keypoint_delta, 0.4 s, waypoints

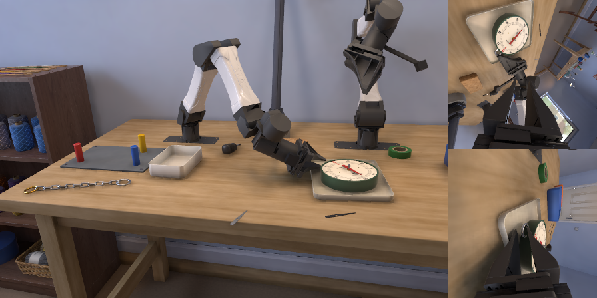R 244 404 936, 89 45 -5, 45 -89 -3, 20. L 355 204 931, -57 73 -38, -33 -63 -71, 24. Camera 429, -2 35 94, 100 6 0

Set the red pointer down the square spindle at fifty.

R473473498495512494508485495 L500500500
